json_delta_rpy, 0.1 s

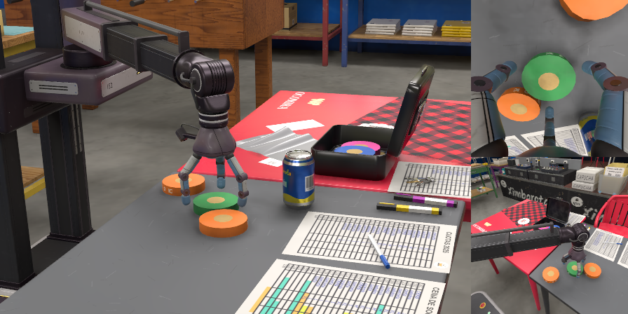R 661 -542 765, 0 0 -100, 73 68 0, 114, tips 0 -65 146, 56 32 147, -57 33 146. Camera 1248 -1955 1354, -34 89 -32, 94 35 -3

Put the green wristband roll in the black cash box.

{"arm": {"position": {"x": 0.0, "y": -0.2, "z": -2.4}, "grip": 0.81}}
